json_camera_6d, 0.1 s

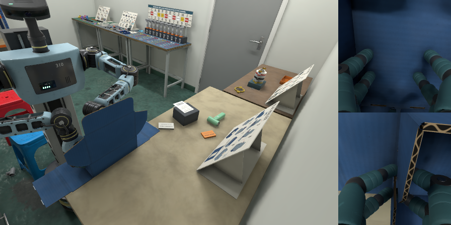R -366 215 736, 13 88 46, 58 -45 69, 0, tips 18 -2 129, 19 13 131, -19 6 126, -19 -9 127. L -315 171 822, -7 81 58, 81 39 -45, 68, tips 19 47 134, 19 -37 135, -19 -37 135, -19 36 135. Base. Camera 1460, 7 -81 -58
{"right": {"position": [-0.366, 0.215, 0.736], "rotation": [-0.806, -0.174, 0.565, 0.576, -0.445, 0.685], "gripper": 0.000, "thumb": [0.018, -0.002, 0.129], "index": [0.019, 0.013, 0.131], "middle": [-0.019, 0.006, 0.126], "ring": [-0.019, -0.009, 0.127]}, "left": {"position": [-0.315, 0.171, 0.822], "rotation": [0.587, -0.434, 0.683, 0.807, 0.387, -0.447], "gripper": 0.068, "thumb": [0.019, 0.047, 0.134], "index": [0.019, -0.037, 0.135], "middle": [-0.019, -0.037, 0.135], "ring": [-0.019, 0.036, 0.135]}, "base": [0.000, 0.000, 0.000]}

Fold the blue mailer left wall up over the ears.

{"right": {"position": [-0.366, 0.215, 0.737], "rotation": [-0.855, -0.133, 0.501, 0.499, -0.479, 0.723], "gripper": 0.000, "thumb": [0.017, 0.002, 0.126], "index": [0.019, 0.008, 0.129], "middle": [-0.019, 0.000, 0.123], "ring": [-0.019, -0.002, 0.124]}, "left": {"position": [-0.322, 0.165, 0.824], "rotation": [0.510, -0.469, 0.721, 0.857, 0.346, -0.381], "gripper": 0.107, "thumb": [0.019, 0.061, 0.131], "index": [0.019, -0.063, 0.131], "middle": [-0.019, -0.061, 0.131], "ring": [-0.019, 0.061, 0.131]}, "base": [0.000, 0.000, 0.000]}
